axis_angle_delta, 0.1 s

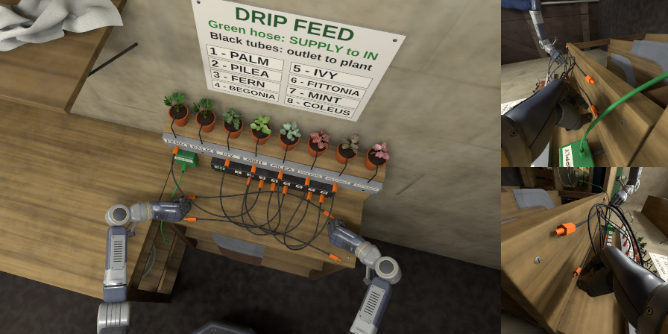R 680 -277 813, 81 14 -57, -17 98 0, 1, tips 15 35 125, 16 59 126, 6 44 74, -10 41 66, -21 39 60. L 624 256 813, 80 -22 -56, 26 97 -1, 1, tips 15 -35 125, 16 -59 125, 6 -44 74, -10 -40 66, -22 -39 60. Base. Camera 345 -47 1985, 36 9 -93, 25 -97 1

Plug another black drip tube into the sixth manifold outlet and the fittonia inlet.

right position: 2.5 0.9 -0.3; rotation: 0.08 -0.27 0.96 1.6; gripper: 0.2; thumb: 0.0 0.0 0.0; index: -0.1 0.0 0.0; middle: 0.0 0.0 0.0; little: -0.1 0.0 -0.1
left position: 1.7 -0.5 -0.3; rotation: 0.05 -0.16 -0.99 2.5; gripper: 0.2; thumb: 0.0 0.0 0.0; index: 0.0 -0.1 0.0; middle: 0.0 0.0 0.0; ring: 0.0 0.1 0.0; little: 0.0 0.1 0.0
base: 0.0 0.0 0.0
